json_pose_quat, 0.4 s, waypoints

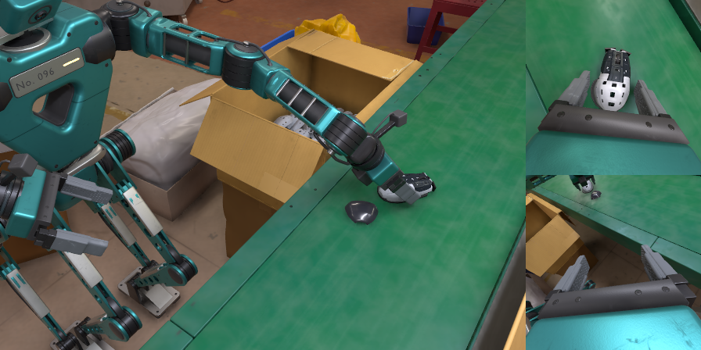R 411 -157 891, 57 62 -54, 71 -70 -6, 94. L 715 331 774, 41 54 -73, 81 -59 1, 80. Camera 918 -415 1434, -45 60 -66, 80 59 0
{"right": {"position": [0.411, -0.157, 0.891], "rotation": [0.209, -0.815, -0.325, -0.432], "gripper": 0.094}, "left": {"position": [0.715, 0.331, 0.774], "rotation": [0.161, -0.828, -0.426, -0.327], "gripper": 0.080}}

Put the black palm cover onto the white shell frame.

{"right": {"position": [0.411, -0.156, 0.891]}, "left": {"position": [0.714, 0.329, 0.803], "rotation": [0.156, -0.835, -0.415, -0.325]}}
